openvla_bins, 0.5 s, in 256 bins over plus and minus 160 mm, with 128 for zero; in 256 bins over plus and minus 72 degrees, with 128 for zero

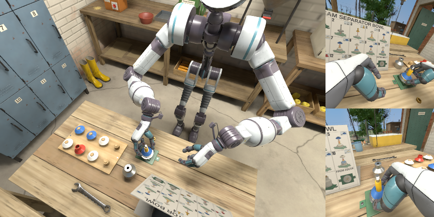R -93 233 889, 27 89 36, -84 40 -36, 35, tips 22 20 153, 22 95 154, 9 55 83. L 109 245 830, -65 19 73, 41 -72 56, 19, tips 21 -30 153, 22 -85 155, 9 -54 93. Base. Camera 899, 2 -61 -79

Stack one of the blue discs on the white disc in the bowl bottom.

128 128 128 128 128 128 80 128 124 128 128 131 128 128 128 128 128 128 128 128 128 128 41 128 128 128 128 128 128 128 128 128 128 128 128
